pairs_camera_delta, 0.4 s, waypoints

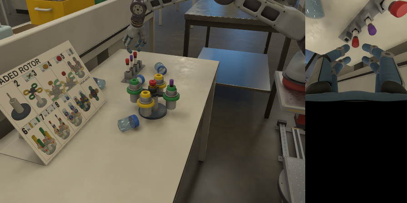R -101 -284 1365, -17 62 77, -89 24 -39, 29, tips 18 -22 146, 18 22 146, -18 23 146, -18 -23 146. Base. Camera 601, 0 -85 -52

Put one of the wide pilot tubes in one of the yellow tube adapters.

position x=+1 y=+13 z=+8 rotation rx=+0.0 ry=+0.4 rz=+0.3 grip=-13 thumb thumb_x=+0 thumb_y=+7 thumb_z=+0 index index_x=+0 index_y=-7 index_z=+0 middle middle_x=+0 middle_y=-7 middle_z=+0 ring ring_x=+0 ring_y=+8 ring_z=+0 | base forward=+0 left=+0 turn_left=+0.0
